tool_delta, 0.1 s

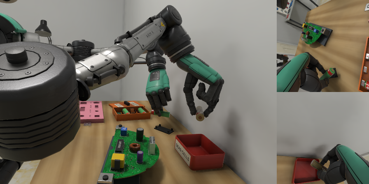R 157 143 435, -1 100 -1, 96 0 -29, 5, tips 15 33 124, 16 61 125, 7 45 63, -10 43 56, -22 42 50. L 85 209 612, 35 93 9, 28 -19 94, 4, tips 15 -33 124, 16 -60 125, 7 -44 69, -10 -40 61, -21 -39 55. Base. Camera 1071, 1 23 97, 100 -6 0

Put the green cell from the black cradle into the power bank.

R500500500500500500495t502514495i502485495m500500500r500500500l500500500 L512509495494505471496t502486496i502513496m500500498r500500498l500499499
